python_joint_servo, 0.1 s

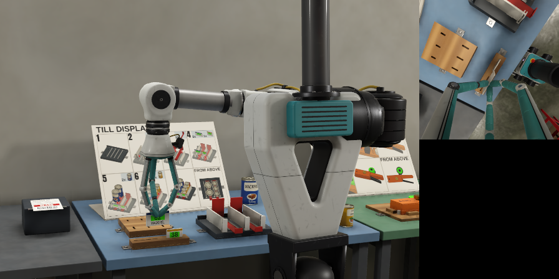R joints 93 7 -85 88 -92 95 87, 456 138 907, 1 -1 -100, -100 10 -1, 0, tips 0 -7 198, 4 3 199, -4 4 199. Torso joints 293. Base. Camera -893 672 1298, 89 -44 -14, -45 -89 2
arm.servo_j([1.632, 0.118, -1.491, 1.539, -1.606, 1.654, 1.516])
arm.gripper.move(0.000)
arm.move_thumb(0.000, -0.007, 0.198)
arm.move_index(0.004, 0.003, 0.199)
arm.move_middle(-0.004, 0.004, 0.199)
torso.move(0.293)
base.move(0.000, 0.000, 0.000)

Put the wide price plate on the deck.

arm.servo_j([1.656, 0.280, -1.483, 1.691, -1.572, 1.689, 1.506])
arm.gripper.move(0.016)
arm.move_thumb(0.000, 0.009, 0.192)
arm.move_index(-0.015, -0.008, 0.189)
arm.move_middle(0.015, -0.008, 0.189)
